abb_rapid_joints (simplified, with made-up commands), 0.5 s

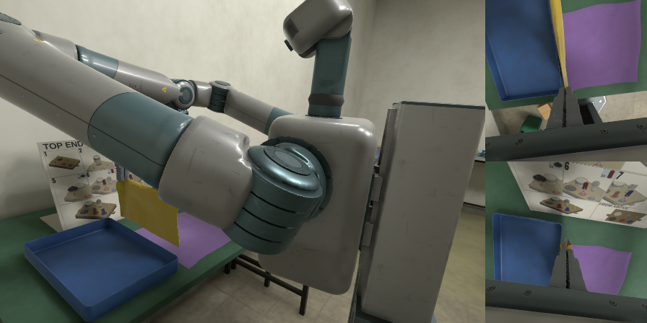R joints 107 17 -98 87 -74 88 -101, 631 -37 184, 0 0 -100, -18 -98 0, 2. L joints 112 17 -93 125 -70 81 -85, 404 6 184, 0 0 -100, -18 -98 0, 2. Torso joints 633. Base. Camera -27 553 448, 39 -89 -23, -90 -42 8
T_ROB_R: MoveAbsJ [107.0,17.5,-97.9,87.2,-74.1,88.2,-101.0], v10, fine, tool0;
T_ROB_R: g_MoveTo 2.3;
T_ROB_L: MoveAbsJ [112.3,17.3,-92.9,124.9,-70.4,81.4,-85.0], v10, fine, tool0;
T_ROB_L: g_MoveTo 2.3;
Set_torso [633.1];
Set_base [0.0,0.0,0.0];

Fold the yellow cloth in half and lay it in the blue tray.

T_ROB_R: MoveAbsJ [107.0,17.3,-97.9,87.1,-74.2,88.2,-101.1], v10, fine, tool0;
T_ROB_R: g_MoveTo 0.0;
T_ROB_L: MoveAbsJ [112.2,17.4,-92.9,124.9,-70.4,81.5,-85.1], v10, fine, tool0;
T_ROB_L: g_MoveTo 0.0;
Set_base [0.0,-0.1,0.0];
